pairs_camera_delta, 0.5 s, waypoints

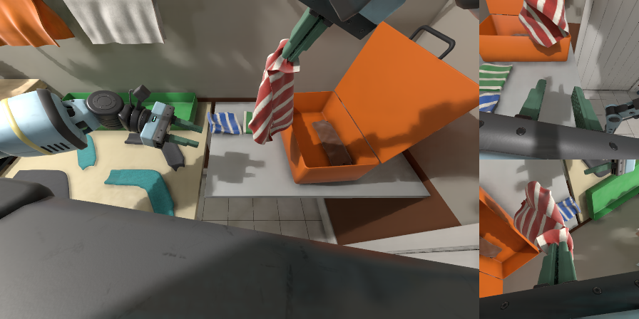R 87 -180 263, -28 12 95, -92 -30 -24, 2. L -121 -64 445, 93 26 28, -12 90 -42, 38. Base. Head 9 57. Camera 1301, 0 -54 -84

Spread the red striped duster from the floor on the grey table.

R: position x=-4 y=+8 z=-5 rotation rx=+0.0 ry=-4.6 rz=-7.3 grip=-2 | L: position x=+0 y=-15 z=-9 rotation rx=-1.2 ry=+2.4 rz=+6.0 | base forward=-1 left=+0 turn_left=+0.0 | head pan=+0.0 tilt=-0.1
